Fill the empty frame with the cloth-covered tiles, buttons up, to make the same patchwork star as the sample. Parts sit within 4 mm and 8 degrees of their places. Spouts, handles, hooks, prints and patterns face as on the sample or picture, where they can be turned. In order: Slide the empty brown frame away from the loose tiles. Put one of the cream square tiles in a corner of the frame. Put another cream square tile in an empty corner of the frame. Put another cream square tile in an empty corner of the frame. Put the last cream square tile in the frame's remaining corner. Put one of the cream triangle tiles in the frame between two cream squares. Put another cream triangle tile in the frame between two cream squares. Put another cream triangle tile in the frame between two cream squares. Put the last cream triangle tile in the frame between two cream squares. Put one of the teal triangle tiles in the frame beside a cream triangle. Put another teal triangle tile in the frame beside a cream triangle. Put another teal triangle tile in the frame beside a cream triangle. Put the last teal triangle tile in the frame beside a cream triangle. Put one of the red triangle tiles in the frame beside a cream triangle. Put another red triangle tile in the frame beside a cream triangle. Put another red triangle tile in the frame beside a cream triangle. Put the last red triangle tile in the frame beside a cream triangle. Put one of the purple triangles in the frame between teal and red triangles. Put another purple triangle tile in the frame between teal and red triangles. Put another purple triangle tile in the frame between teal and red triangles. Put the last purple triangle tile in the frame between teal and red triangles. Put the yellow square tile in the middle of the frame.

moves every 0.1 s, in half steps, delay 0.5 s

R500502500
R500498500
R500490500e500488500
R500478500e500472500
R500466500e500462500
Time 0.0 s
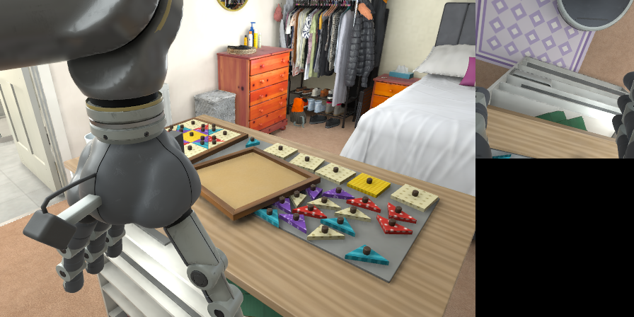C526 R478571317500600500410500544152t500408676i530590678m500590678r470590678e388523279

R500456500e502460501
R500450500e504460501
R500456500e502460501
R500464500e500460500
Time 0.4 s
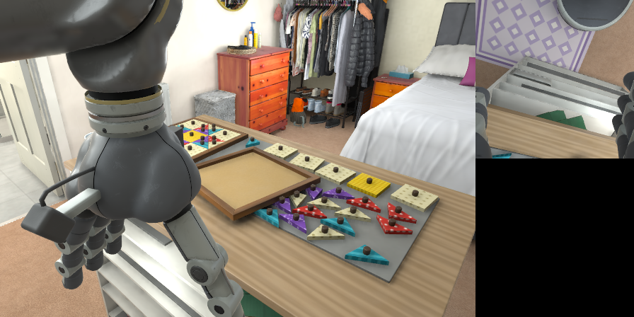C526 R478569317500600500410500544152t500408676i530590678m500590678r470590678e388522280

R500464500e500460500
R500462500e500460500
R501462498e500460500
R500462500e500460500
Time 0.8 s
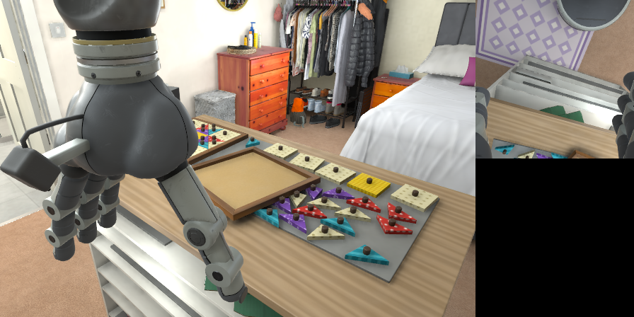C526 R478557317500600500410500544152t500408676i530590678m500590678r470590678e389511280

R500464500e500460500
R500462500e500460500
R498462499e500460500
R500464500e500460500
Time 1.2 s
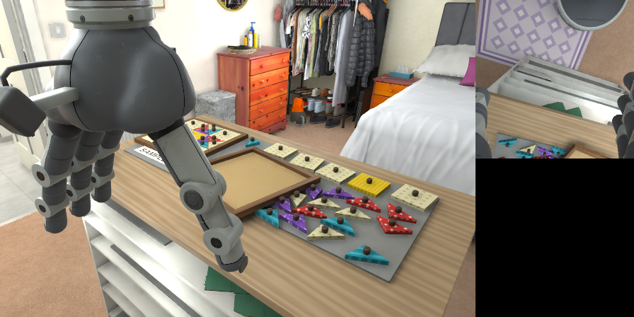C526 R478548317500600500410500544152t500408676i530590678m500590678r470590678e389502280

R500464500e500460500
R500466500e500460500
R500476500e498460499
R500488500e498474499
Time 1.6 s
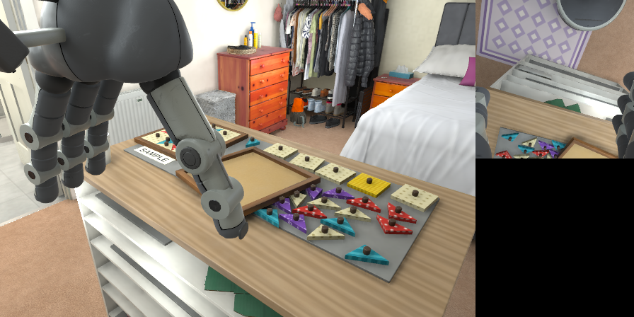C526 R478541317500600500410500544152t500408676i530590678m500590678r470590678e389496280

hold
hold
hold
hold
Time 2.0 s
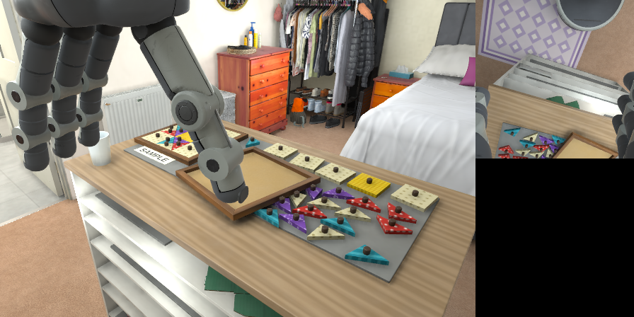C526 R478532317500600500410500544152t500408676i530590678m500590678r470590678e389487280

hold
B502500499
B510500496
B520500491
B530500487
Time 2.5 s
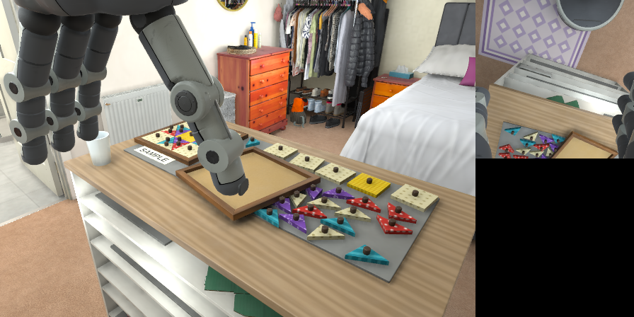C526 R478531317500600500410500544152t500408676i530590678m500590678r470590678e388483279

B540499483
B548499479
R502504501 B554499477
B560499475
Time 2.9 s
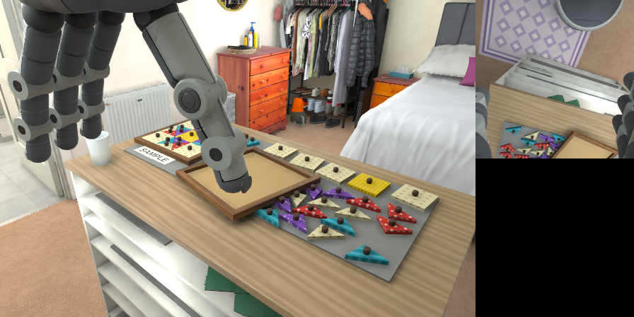C526 R480531319500600500411500545152t500408676i530590678m500590678r470590678e390483283

B564498473
B566498472
B566498473
B564498474
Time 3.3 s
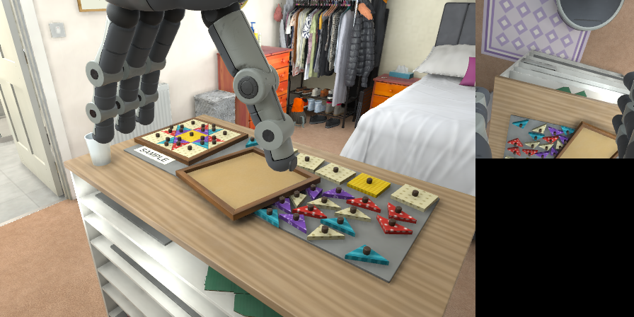C526 R493531330500600500414500551152t500408676i530590678m500590678r470590678e401483300

B561499475
B557499477
B551499478
B543499481
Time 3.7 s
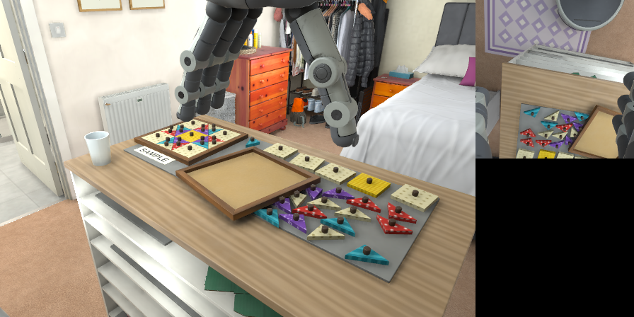C526 R510532343500600500418500557152t500408676i530590678m500590678r470590678e414483317

B534499486
B525499490
R498500499 B515500495
hold
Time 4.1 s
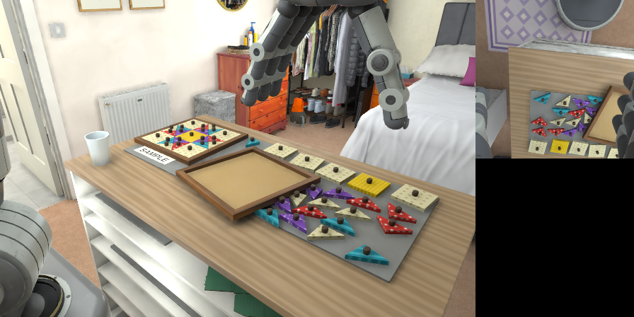C526 R531532357500600500423500564152t500408676i530590678m500590678r470590678e435483341

hold
hold
hold
hold
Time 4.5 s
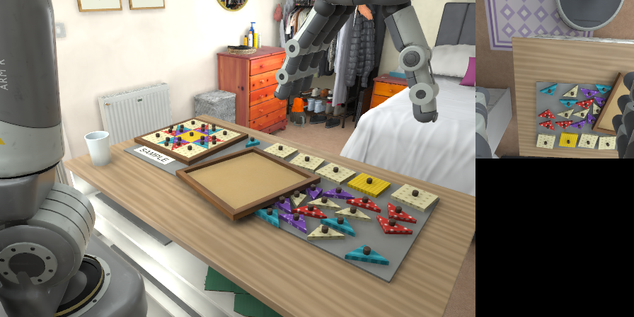C526 R539532362500600500425500566152t500408676i530590678m500590678r470590678e442483349

hold
hold
hold
hold
